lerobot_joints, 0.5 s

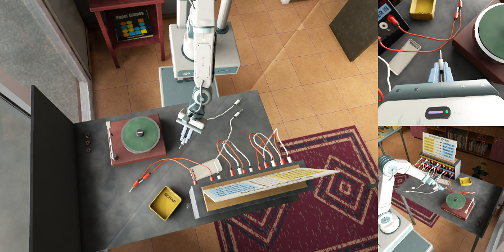R joints 16 21 9 125 -84 18 106, 559 -124 71, 47 -32 -82, -57 -82 -1, 10. Torso joints 393. Camera 882 -194 1020, -37 9 -93, 12 99 5
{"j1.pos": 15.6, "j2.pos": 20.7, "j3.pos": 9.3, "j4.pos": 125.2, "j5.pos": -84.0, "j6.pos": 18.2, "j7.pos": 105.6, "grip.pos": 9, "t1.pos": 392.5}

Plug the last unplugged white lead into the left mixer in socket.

{"j1.pos": 28.5, "j2.pos": 25.1, "j3.pos": 23.4, "j4.pos": 116.3, "j5.pos": -66.0, "j6.pos": 12.1, "j7.pos": 65.6, "grip.pos": 0, "t1.pos": 392.5}
